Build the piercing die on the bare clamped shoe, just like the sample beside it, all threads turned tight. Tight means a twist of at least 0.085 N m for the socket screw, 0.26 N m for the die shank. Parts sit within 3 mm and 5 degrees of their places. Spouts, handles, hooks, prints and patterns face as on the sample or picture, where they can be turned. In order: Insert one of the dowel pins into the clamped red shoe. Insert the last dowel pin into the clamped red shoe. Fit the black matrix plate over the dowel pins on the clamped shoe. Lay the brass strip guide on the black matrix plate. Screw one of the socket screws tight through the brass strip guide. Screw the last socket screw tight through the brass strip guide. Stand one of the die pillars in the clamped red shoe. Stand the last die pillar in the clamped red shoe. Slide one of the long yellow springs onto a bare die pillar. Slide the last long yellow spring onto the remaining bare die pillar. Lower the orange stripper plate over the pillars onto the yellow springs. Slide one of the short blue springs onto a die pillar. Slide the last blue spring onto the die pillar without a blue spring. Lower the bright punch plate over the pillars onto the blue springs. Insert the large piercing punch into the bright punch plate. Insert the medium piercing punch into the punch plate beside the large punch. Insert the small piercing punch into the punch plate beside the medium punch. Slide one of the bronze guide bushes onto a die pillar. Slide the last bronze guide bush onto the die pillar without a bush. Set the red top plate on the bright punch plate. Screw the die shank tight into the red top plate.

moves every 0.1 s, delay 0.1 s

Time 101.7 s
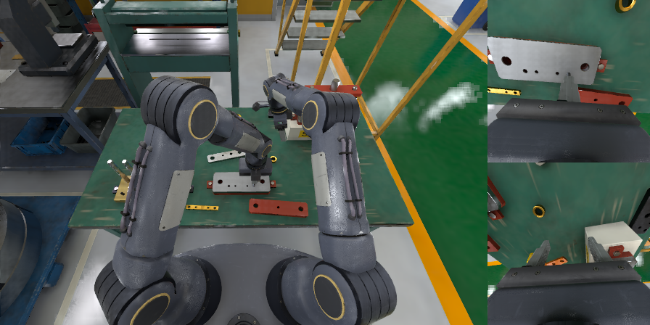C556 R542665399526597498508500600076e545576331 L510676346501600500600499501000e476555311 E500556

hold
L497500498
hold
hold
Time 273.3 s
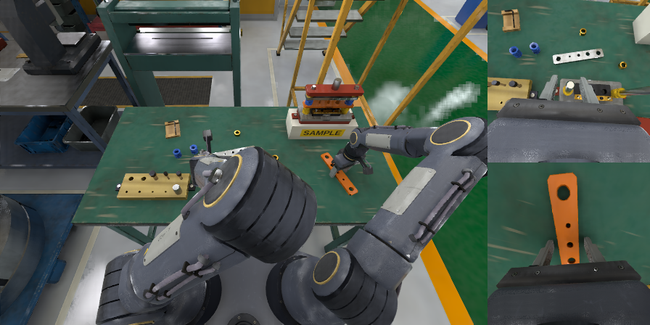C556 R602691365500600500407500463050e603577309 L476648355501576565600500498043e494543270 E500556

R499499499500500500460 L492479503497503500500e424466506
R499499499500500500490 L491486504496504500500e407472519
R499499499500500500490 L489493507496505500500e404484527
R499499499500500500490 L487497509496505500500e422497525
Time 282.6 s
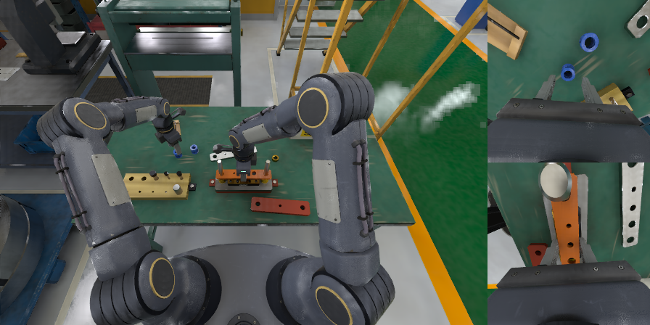C556 R500674352500600500500500600040e536556315 L425679387500600500571500429052e416576322 E500556

hold
hold
R501499499 L501500500
R501494498 L500505501
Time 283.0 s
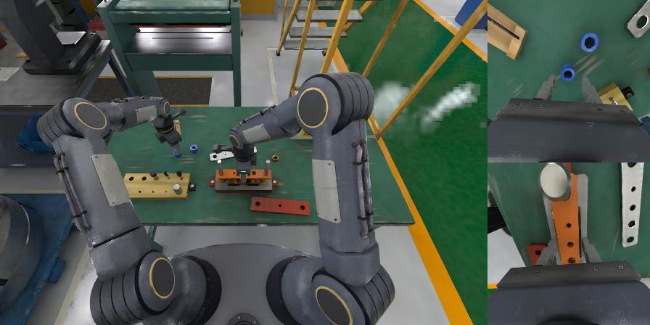C556 R500674352500600500500500600051e536556315 L425679387500600500571500429052e416576322 E500556

R503489496500496500500 L500510501
R511483490500484500500 L500515501
R521481483500471500500 L501517500
R528481477500461500500 L501517499
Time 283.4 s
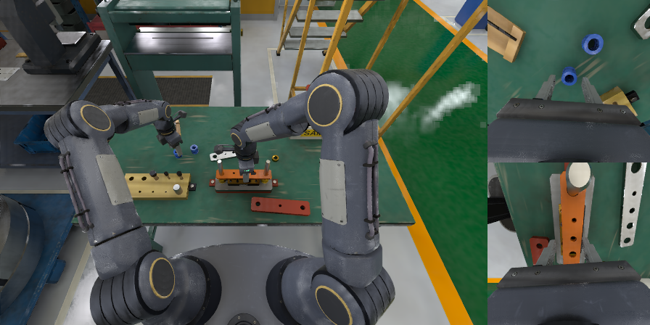C556 R503669350500600500485500599051e539553313 L425684388500600500571500429052e416579324 E500556

R531484474500456500500 L501512499500500500460
R532486474500454500500 L500506499500500500460
R532488475500454500500 L500501499501500500460
R532489477500455500500e539493485
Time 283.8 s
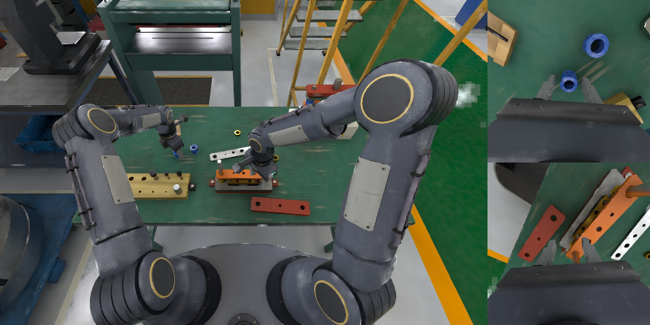C556 R515662340500600500430500571051e554546306 L425689388500600500571500429045e416583326 E500556

R533489480500455499500e538495483 L501499499500500500462
R535489484500454499500
R536488487500453500509
R536488490499454500500
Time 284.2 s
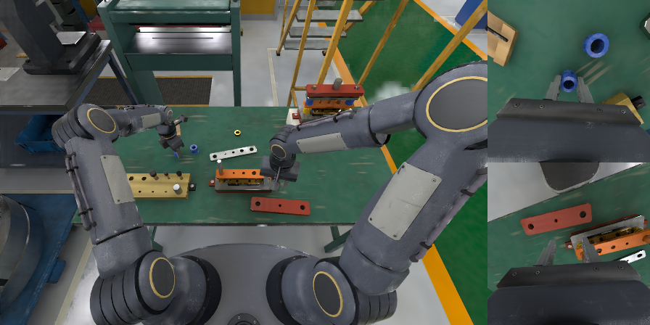C556 R529658332500600501401500513051e569543298 L425689388500600500571500429030e416583326 E500556

R536489491499454499500
R538489493500453499500
R537489494500454500500
R538488496500454500500
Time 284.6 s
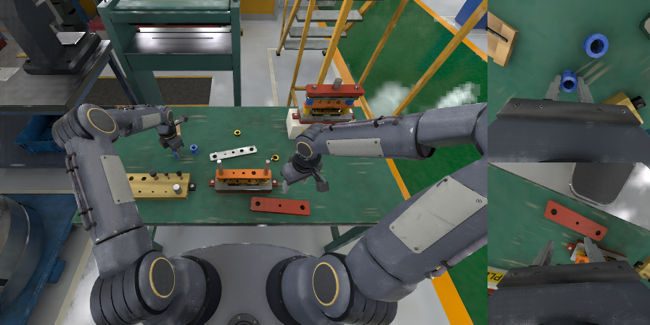C556 R544653329500600500413500450060e581541287 L425689388500600500571500429030e416583326 E500556

R538488498500453500500
R539488500500453499500
R539489501500454499500
R539488502500454500500
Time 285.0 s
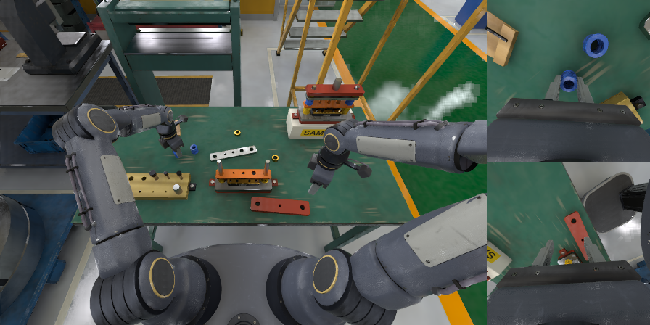C556 R562648329500600500469500405060e587540274 L425689388500600500571500429030e416583326 E500556

R538489502500456500500
R530491502501465500500
R521494501501475499500
R510496500500486499500
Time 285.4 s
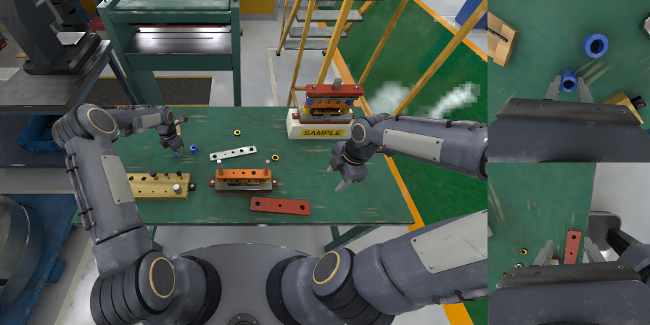C556 R573645330499600500516500401060e588539269 L425688388500600500571500429030e416583326 E500556

R503499500
hold
hold
hold
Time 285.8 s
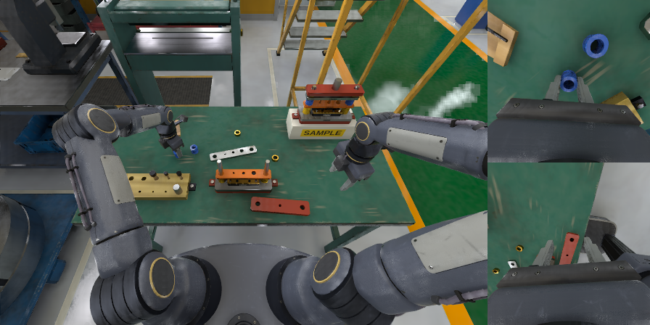C556 R575644331500600500524500403060e588539269 L425689388500600500571500429030e416583326 E500556

hold
R499499499 L500498499
hold
R499499498
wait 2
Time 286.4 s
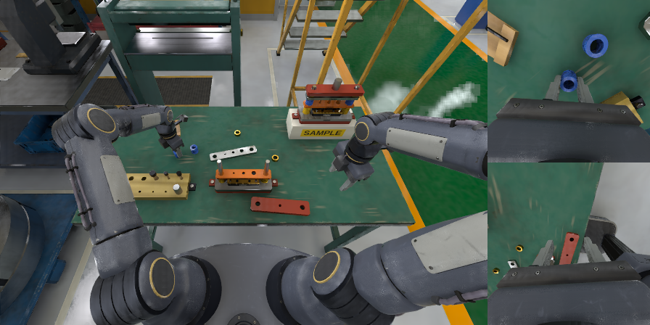C556 R575644330500600500524500403060e588539269 L425688388500600500571500429030e416583326 E500556

L500497499
L501491499
L504483497
L511474492
L519469486
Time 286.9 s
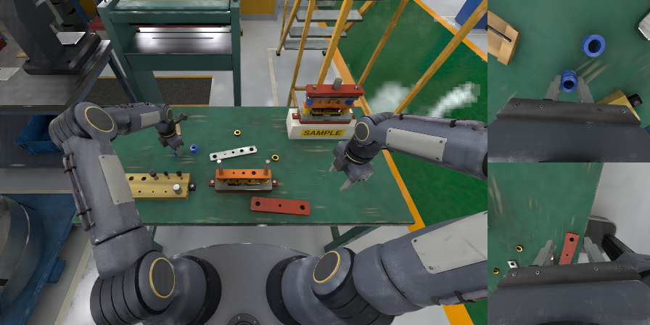C556 R575644330500600500524500403060e588539269 L426685388500600500571500429030e416580325 E500556

L525466482
L530466479
L532468477
L534469476
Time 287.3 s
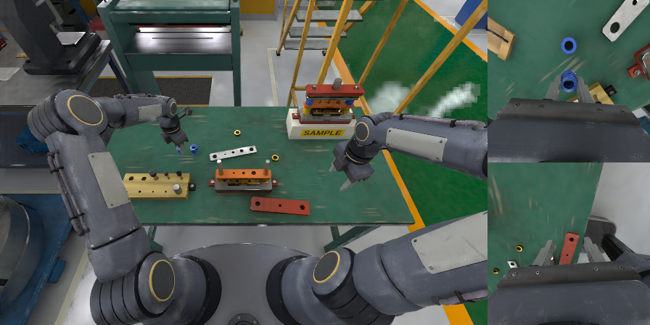C556 R575644330500600500524500403060e588539269 L437670380500600500571500429030e420565317 E500556

L536469475
L537470474
L538471473
L539470472
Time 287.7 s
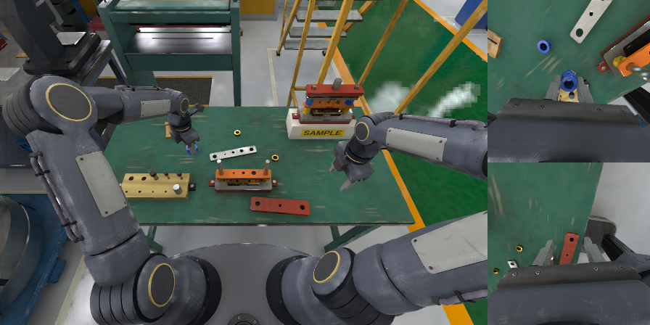C556 R575644330500600500524500403060e588539269 L450660372500600500571500429030e424556312 E500556

L540471472
L540473472
L540476473
L535482475
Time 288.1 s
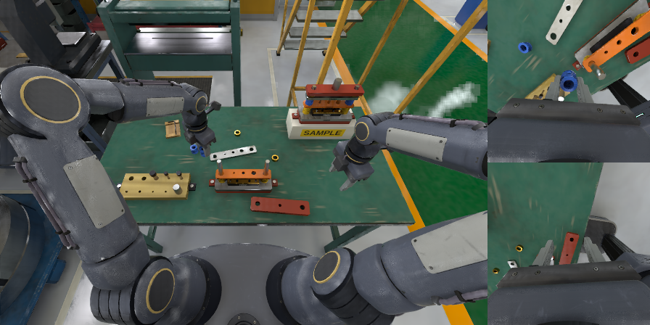C556 R575644331500600500524500403060e588539269 L466648361500600500571500429030e430548304 E500556

L526491481
L515500488
L506503495
hold
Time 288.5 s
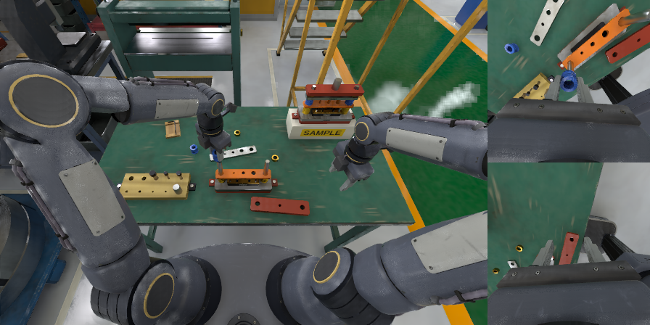C556 R575644331500600500524500403060e588539269 L478644353500600500571500429030e434545302 E500556

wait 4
L499500499
hold
hold
hold
L500503499
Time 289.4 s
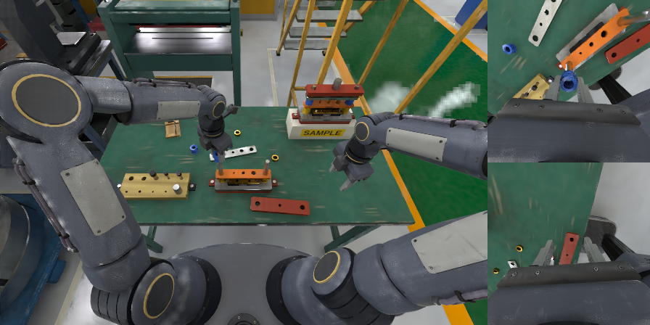C556 R575644331500600500524500403060e588539269 L478645353500600500571500429030e434545302 E500556

L500508498
L499511498
L499513499
L499517499
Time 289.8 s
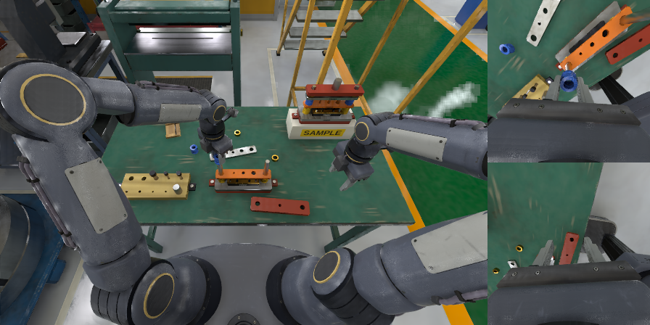C556 R575644331500600500524500403060e588539269 L478648352500600500571500429030e435545303 E500556

L499524499e501510514
L500530499
L500533499
L499530499
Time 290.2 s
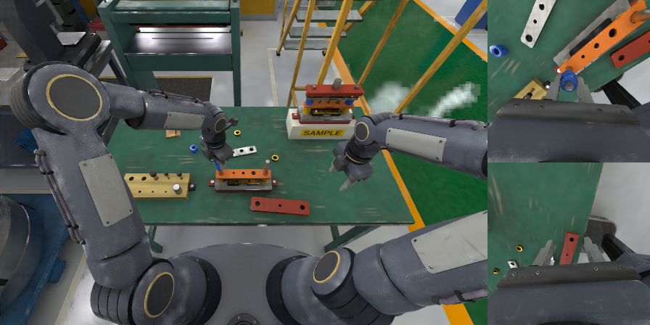C556 R575644331500600500524500403060e588539269 L478659352500600500571500429030e436549308 E500556

L499523499
L499515499
L500510499
L500504499
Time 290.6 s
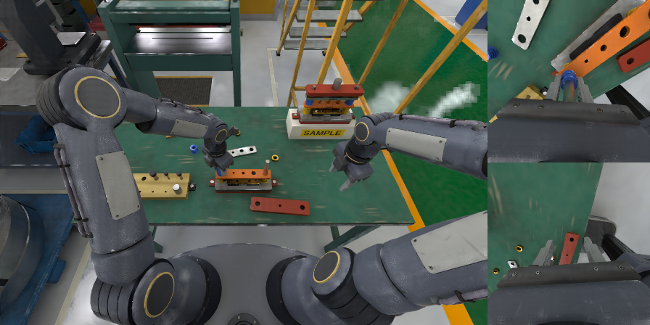C556 R575644330500600500524500403060e588539269 L478668352500600500571500429030e438554314 E500556

hold
hold
L499501499500500500513
hold
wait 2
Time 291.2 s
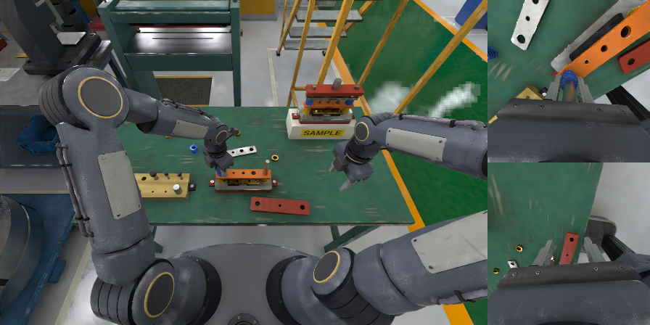C556 R575644331500600500524500403060e588539269 L478669353500600500571500429031e438554314 E500556

hold
hold
L500495499
L500488499
L500478499
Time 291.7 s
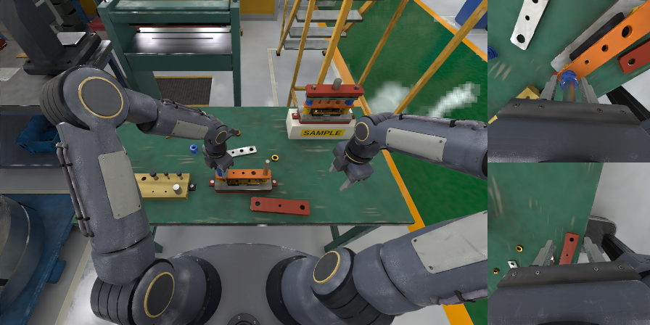C556 R575644331500600500524500403060e588539269 L478668352500600500571500429043e438553313 E500556

L499468499
L499461500
L498459501
L496460503
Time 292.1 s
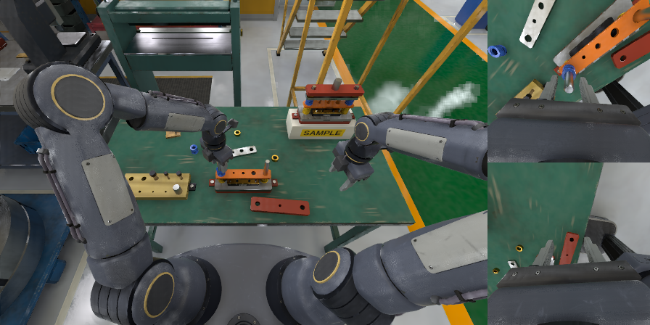C556 R575644331500600500524500403060e588539269 L478655353500600500571500429043e435547306 E500556

L494460506
L489468511
L485484516
L481504522500500500509
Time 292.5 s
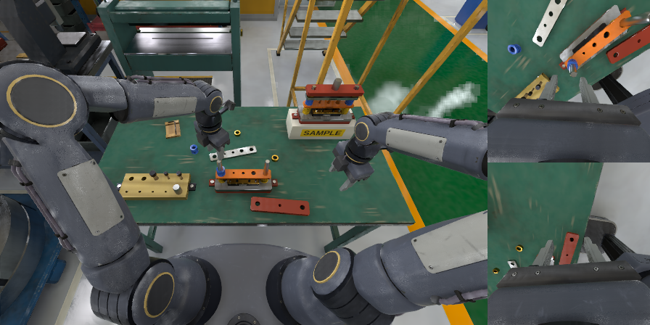C556 R575644331500600500524500403060e588539269 L474641356500600500571500429043e432545302 E500556

L477521527
L474532530
L473534531
L473535531
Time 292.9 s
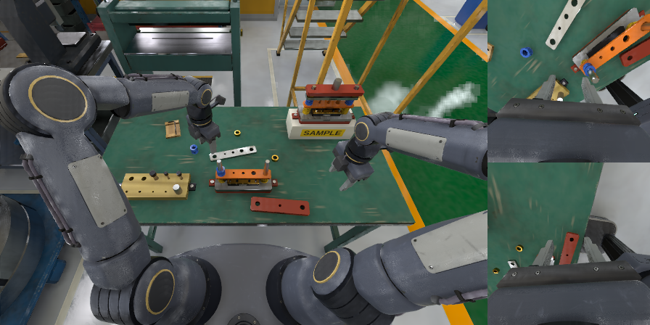C556 R575644331500600500524500403060e588539269 L465650368500600500571500429052e430553311 E500556

L473534531
L473534531
L473535532
L474534531
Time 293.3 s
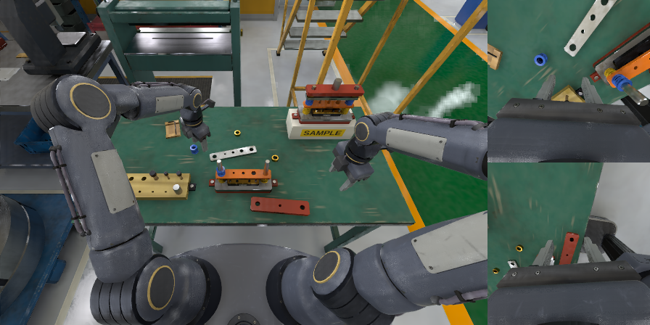C556 R575644330500600500524500403060e588539269 L456662379500600500571500429052e429562319 E500556

L475532529
L478528525
L484520517
L491510509
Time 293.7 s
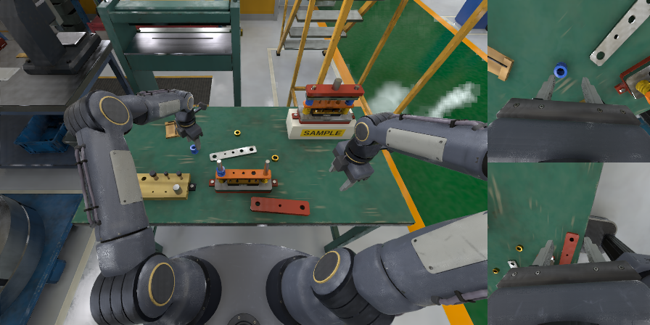C556 R575644330500600500524500403060e588539269 L445676392500600500571500429052e427576327 E500556

hold
L500499500
hold
hold
hold
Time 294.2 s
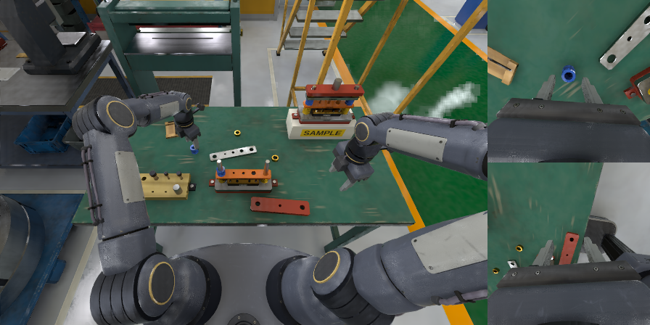C556 R575644330500600500524500403060e588539269 L443679394500600500571500429052e427580329 E500556

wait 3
L500504499
L500510499
L499517499
L499519499
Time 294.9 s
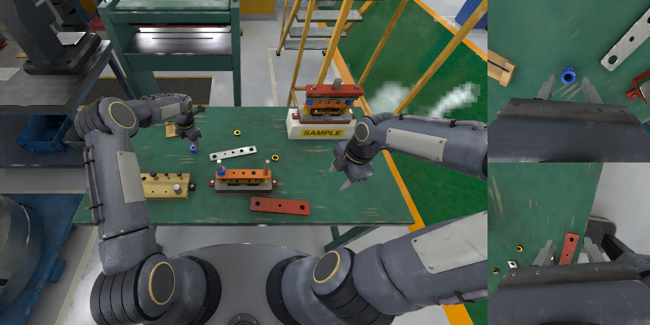C556 R575644330500600500524500403060e588539269 L443683394500600500571500429052e427582330 E500556

L499517498
L500513499
L500507499
hold
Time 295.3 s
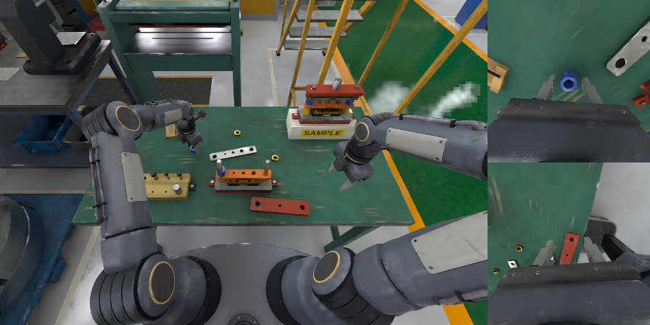C556 R575644330500600500524500403060e588539269 L443688394500600500571500429052e427585331 E500556

hold
L500498499500500500460
L500499499500500500460
L500499499500500500460
hold
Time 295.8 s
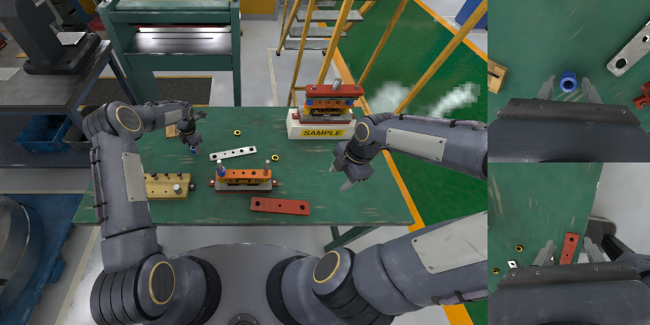C556 R575644330500600500524500403060e588539269 L443688394500600500571500429051e427585331 E500556

L500499499500500500460
L500499499500500500469
hold
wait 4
L501494499
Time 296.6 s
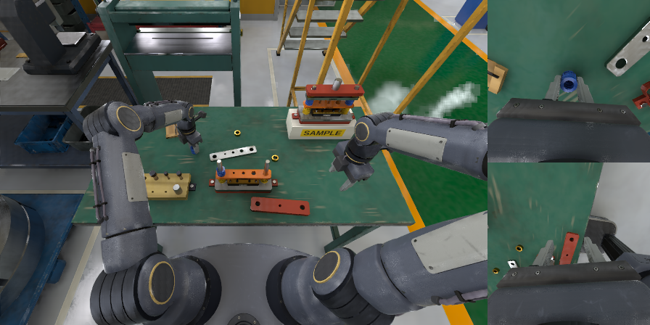C556 R575644330500600500524500403060e588539269 L443688394500600500571500429030e427585331 E500556

L504487497e498494497
L514480492
L524477486
L532474482
